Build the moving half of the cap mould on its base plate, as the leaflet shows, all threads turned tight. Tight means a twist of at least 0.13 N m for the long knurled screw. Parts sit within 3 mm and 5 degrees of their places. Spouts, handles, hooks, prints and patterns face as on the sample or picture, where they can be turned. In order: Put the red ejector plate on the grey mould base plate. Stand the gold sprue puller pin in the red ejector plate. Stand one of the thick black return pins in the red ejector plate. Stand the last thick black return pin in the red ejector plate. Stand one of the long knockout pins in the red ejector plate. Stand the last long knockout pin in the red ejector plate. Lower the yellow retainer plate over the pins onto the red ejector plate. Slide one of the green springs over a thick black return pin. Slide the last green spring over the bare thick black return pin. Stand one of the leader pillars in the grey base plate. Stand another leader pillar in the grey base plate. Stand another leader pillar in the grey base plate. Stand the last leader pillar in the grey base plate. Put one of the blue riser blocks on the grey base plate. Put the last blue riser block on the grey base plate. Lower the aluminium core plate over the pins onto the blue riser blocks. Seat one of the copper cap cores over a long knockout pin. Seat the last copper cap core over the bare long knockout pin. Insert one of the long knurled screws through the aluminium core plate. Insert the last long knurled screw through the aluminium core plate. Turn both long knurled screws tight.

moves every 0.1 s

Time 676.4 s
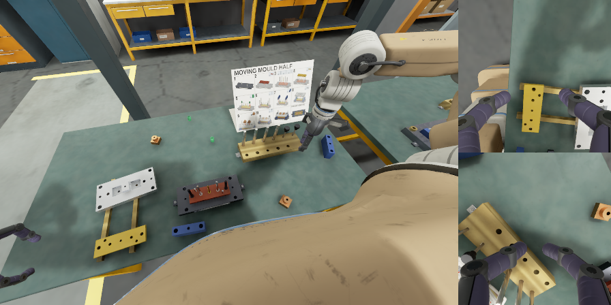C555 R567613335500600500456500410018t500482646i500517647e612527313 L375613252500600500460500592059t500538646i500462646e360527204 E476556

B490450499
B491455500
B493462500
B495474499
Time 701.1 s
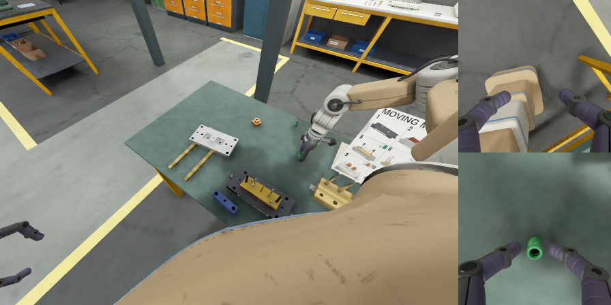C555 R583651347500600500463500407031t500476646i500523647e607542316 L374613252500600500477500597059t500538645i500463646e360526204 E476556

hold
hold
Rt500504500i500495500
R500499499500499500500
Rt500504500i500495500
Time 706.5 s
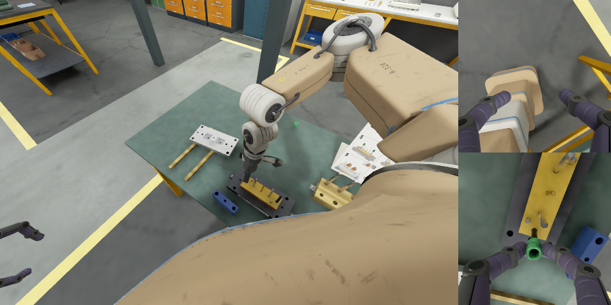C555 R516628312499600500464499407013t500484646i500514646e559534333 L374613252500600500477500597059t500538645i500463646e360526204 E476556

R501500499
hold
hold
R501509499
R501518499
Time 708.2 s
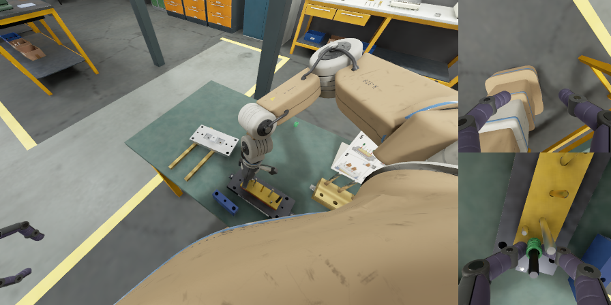C555 R516641312499600500464500407014t500484646i500515647e558543333 L374613252500600500477500597059t500538645i500463646e360526204 E476556

Rt500496500i500504500
Rt500492500i500509500
Ri500508500
Rt500496500i500505500
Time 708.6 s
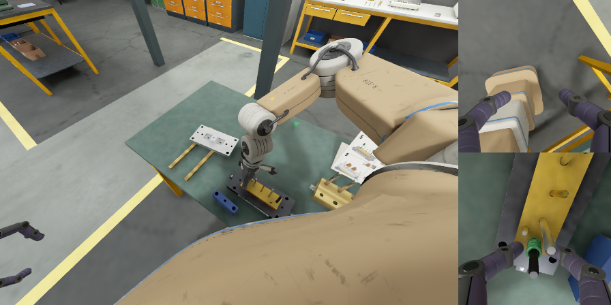C555 R516641312499600500464499407028t500477646i500522647e558543333 L374613252500600500477500597059t500538645i500463646e360526204 E476556

hold
hold
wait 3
R502495499
R502488499
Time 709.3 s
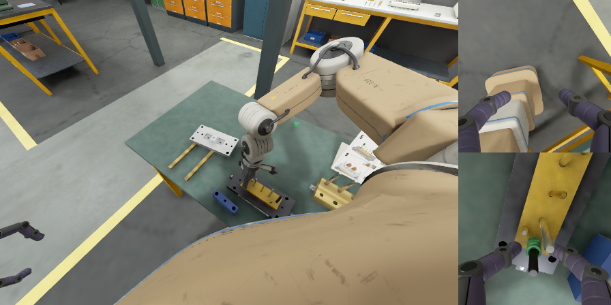C555 R516640311499600500465499406031t500476646i500523647e558543333 L374613252500600500477500597059t500538645i500463646e360526204 E476556

R501481500e500483502
R501477500
R501476500
R501475499
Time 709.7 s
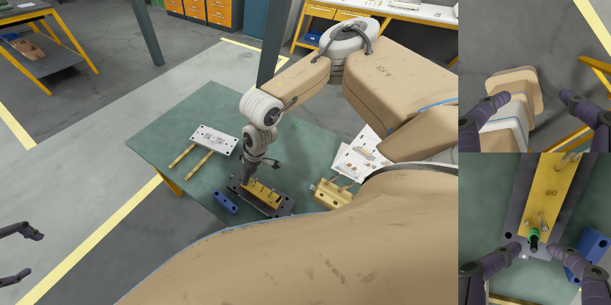C555 R516630312498600500464500407031t500476646i500523647e558535333 L374613252500600500477500597059t500538645i500463646e360526204 E476556

R504478502500502500500
R508481508501504501500
R517488518501507503500
R526496529502512505500
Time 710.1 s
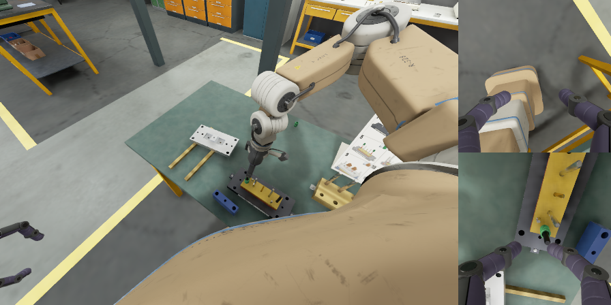C555 R521623317495600502457499410031t500476646i500523647e566530333 L375613252500600500477500597059t500538645i500463646e360526205 E476556

R533502536503515505500
R536505539504516505500
R535506538504516505500
R534506538504516506500e543504483
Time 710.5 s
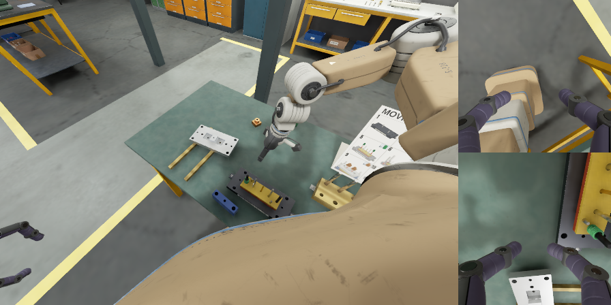C555 R535626334489599509436499423031t500476646i500523647e589532328 L374613252500600500477500597059t500538645i500463646e360526204 E476556

R535507539505517505500
R535507538506517505500
R535507537506516504500
R536507538506516504500
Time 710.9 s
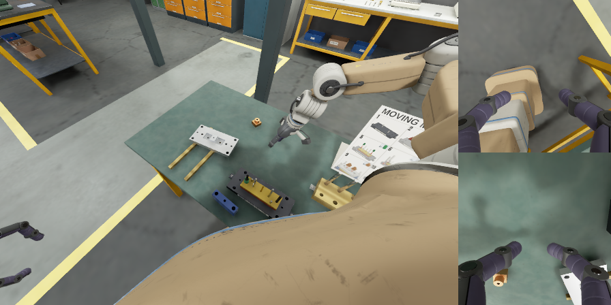C555 R551629352485597519419500441031t500476646i500523647e604535320 L374613252500600500477500597059t500538645i500463646e360526204 E476556

R534507537506516504500
R534507538507517503500
R533507537507517503500
R534507537507517503500
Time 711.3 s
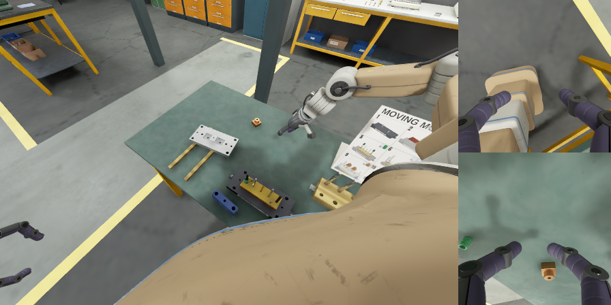C555 R566633369487594532407499464031t500476646i500523647e609538315 L374613252500600500477500597059t500538645i500463646e360526204 E476556

R533507537507516502500e499503501
R533508537507516502500
R531508537508516501500
R530508535507516501500
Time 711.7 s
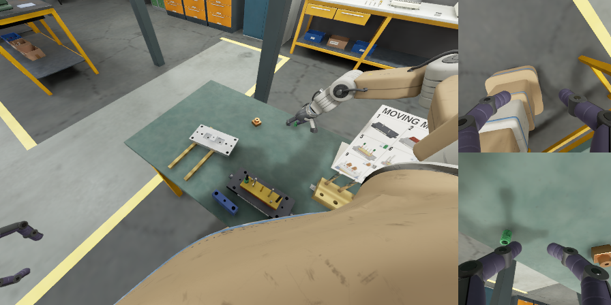C555 R582637386494590543401500487031t500476646i500523647e608540316 L374612252500600500477500597059t500538645i500463646e360526204 E476556

R526507531506514501500
R520507525505511500500
R514507518504508500500
R509507512503506500500
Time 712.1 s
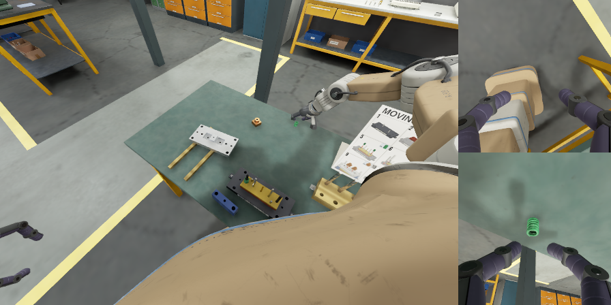C555 R591640396501587549400500502031t500476646i500523647e603544319 L374612252500600500477500597059t500538645i500463646e360526204 E476556

R505504505502504499500
hold
R499499499501500500500
hold
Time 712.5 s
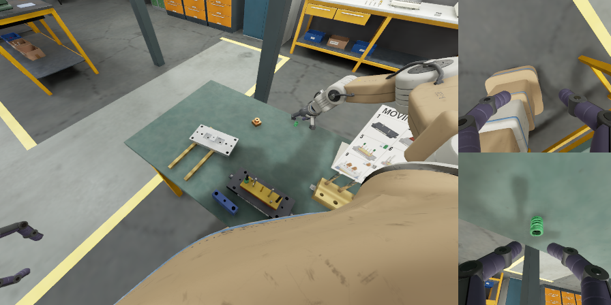C555 R592641397502586550400500505031t500476646i500523647e602546319 L374612252500600500477500597059t500538645i500463646e360526204 E476556

hold
R500506499
R499514499
R499514499
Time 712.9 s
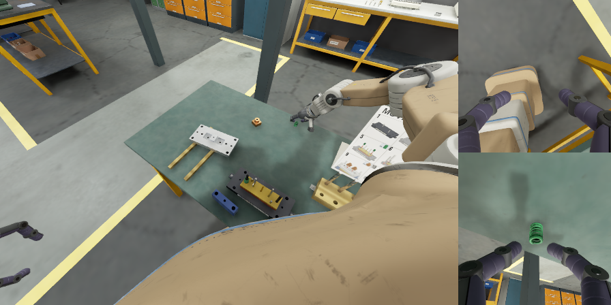C555 R591646398502586550400500505031t500476646i500523647e600548320 L374612252500600500477500597059t500538645i500463646e360526204 E476556

R499511498500500500500
R500509498
R500509498
R500505499
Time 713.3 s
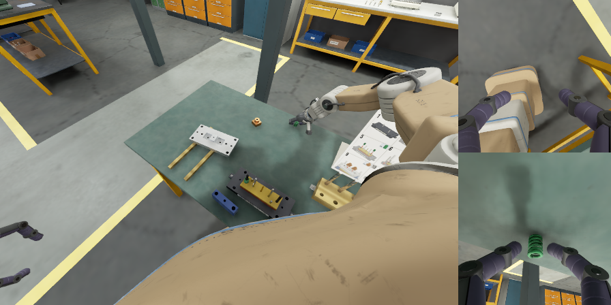C555 R591650397502587550400500505031t500476646i500523647e598552321 L374612252500600500477500597059t500538645i500463646e360526204 E476556

hold
hold
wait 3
R499497498
hold
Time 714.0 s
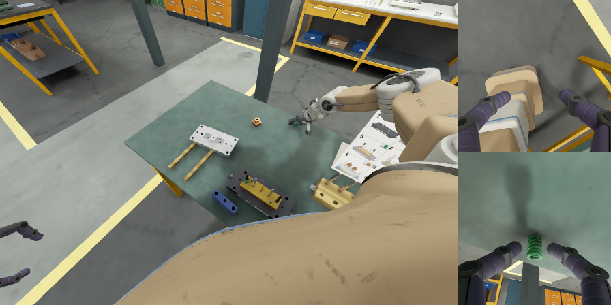C555 R591650397502586550400500505031t500476646i500523647e598552321 L374612252500600500477500597059t500538645i500463646e360526204 E476556

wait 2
Rt500505500i500495500
R500499499
Rt500505500i500495500
Rt500505500i500494500
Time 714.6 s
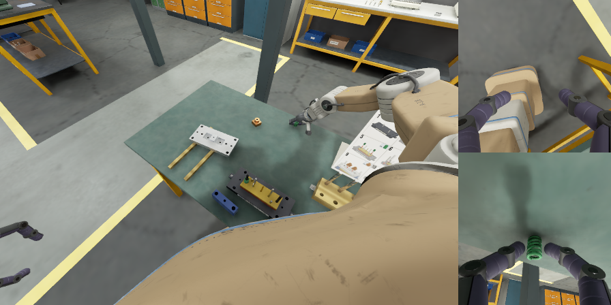C555 R591650397502586550400500505022t500481646i500519647e598552321 L374612252500600500477500597059t500538645i500463646e360526204 E476556

Rt500501500i500497499
Rt500504499i500492498
Rt500501500i500497499
Rt500505499i500493498
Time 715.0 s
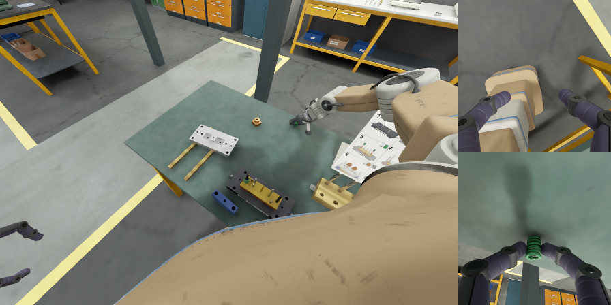C555 R591650397502586550400500505015t500483646i500514646e598552321 L374612252500600500477500597059t500538645i500463646e360526204 E476556

Rt500507498i500491497
hold
R499497498i500491497
R497490496500499500500
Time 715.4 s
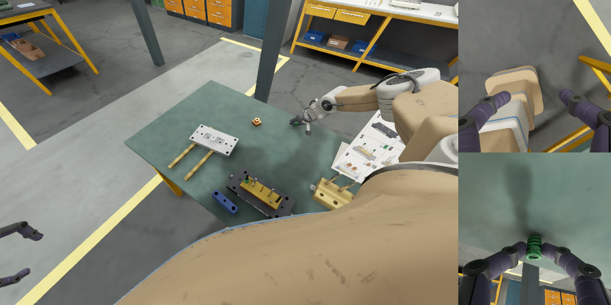C555 R591650397502586550400500505013t500484646i500514646e598552321 L374612252500600500477500597059t500538645i500463646e360526204 E476556

R494483492500496500500e509484497
R487479483500491500500
R478479474500486501500
R473479468500483500500
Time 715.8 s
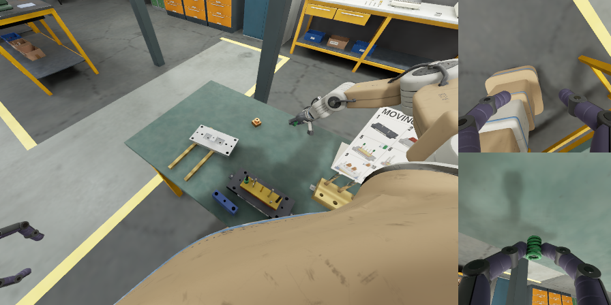C555 R585643390496586550400500492013t500484646i500514646e605545317 L374613252500600500477500597059t500538645i500463646e360526204 E476556

R470479466500482500500
R470479466499482500500
R469479466499481501500
R470479467500481501500
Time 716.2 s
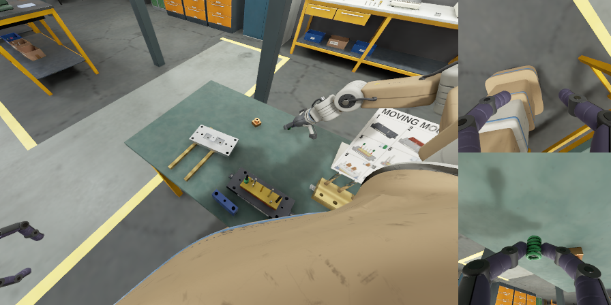C555 R571634376483587547406500465013t500484646i500514646e614540310 L374613252500600500477500597059t500538645i500463646e360526204 E476556

R470479467500482500500
R470479466500481500500
R470478466500481501500
R470479467499482500500
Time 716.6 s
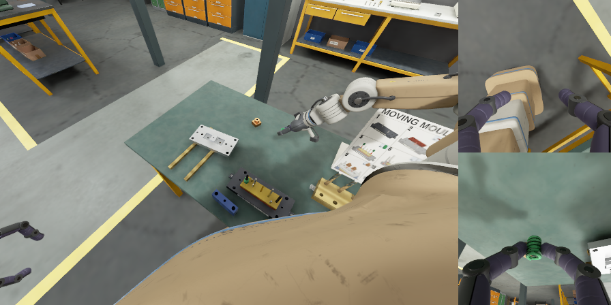C555 R557626362470586541419500441013t500484646i500514646e618538305 L374613252500600500477500597059t500538645i500463646e360526205 E476556

R470479467499481500500
R470479467499481500500
R469478466500481500500
R470479466500482500500e494492508 Le500501501
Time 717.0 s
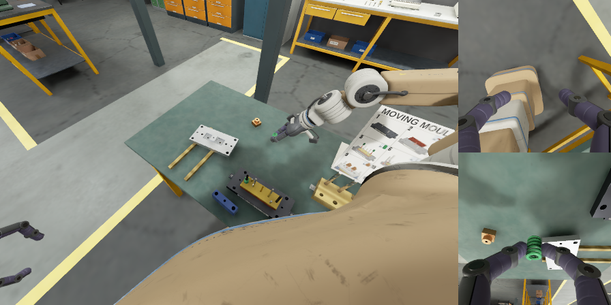C555 R544617347461587531439501421013t500484646i500514646e618536305 L374613252500600500477500597059t500538645i500463646e360526205 E476556

R470479467499482501500i500492498e491490511
R469478467499481501500
R470479467500482500500
R471479467500482500500t500505498i500493497
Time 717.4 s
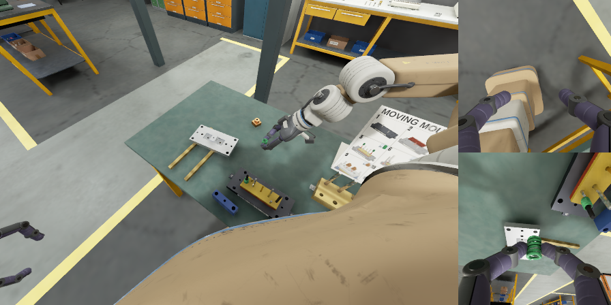C555 R530608333454586519463501407013t500484646i500514647e614532310 L374613252500600500477500597059t500538645i500463646e360526205 E476556

R472480470499483500500t500504499i500495498
R477483475499486500500t500503499i500496498
R481487479500488500500i500497499
R487492484500491501500
